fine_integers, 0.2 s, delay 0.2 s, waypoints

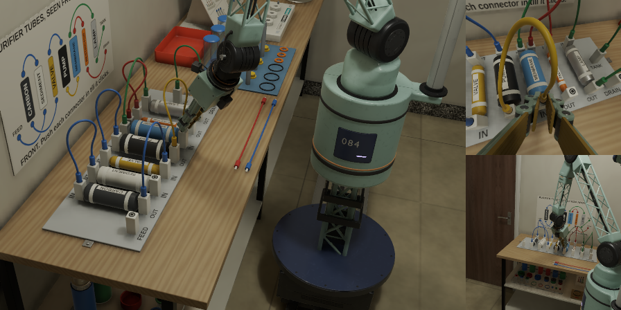R 358 -503 102, -22 -48 -85, -91 41 0, 13. Base. Camera 1765 -29 1075, -79 -18 -59, -26 96 5
35764,-50317,10232,14381,-22160,4122,1345,0,0,0

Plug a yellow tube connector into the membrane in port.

35781,-50371,8881,14411,-22109,3939,0,2,-1,0
